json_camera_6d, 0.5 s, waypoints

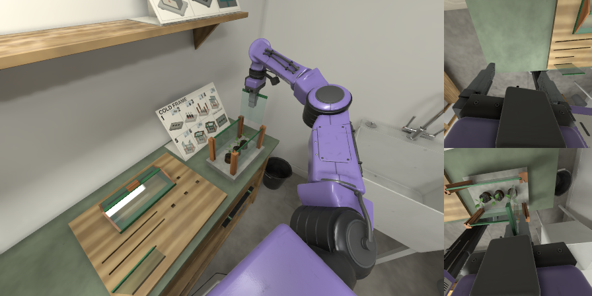R 143 -206 738, 0 71 71, 61 -56 56, 8. L -562 259 174, 0 70 72, 80 -43 42, 94. Base. Head -37 46. Camera 686, 0 -70 -72
{"right": {"position": [0.143, -0.206, 0.738], "rotation": [-0.794, -0.433, 0.427, 0.609, -0.561, 0.562], "gripper": 0.008}, "left": {"position": [-0.562, 0.259, 0.174], "rotation": [-0.600, -0.575, 0.556, 0.800, -0.431, 0.418], "gripper": 0.094}, "base": [0.000, 0.000, 0.000], "head": [-0.644, 0.800]}

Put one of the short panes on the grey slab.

{"right": {"position": [0.157, -0.210, 0.762], "rotation": [-0.760, -0.466, 0.452, 0.649, -0.544, 0.531], "gripper": 0.000}, "left": {"position": [-0.563, 0.260, 0.174], "rotation": [-0.601, -0.574, 0.557, 0.800, -0.431, 0.418], "gripper": 0.094}, "base": [0.000, 0.000, 0.000], "head": [-0.643, 0.800]}
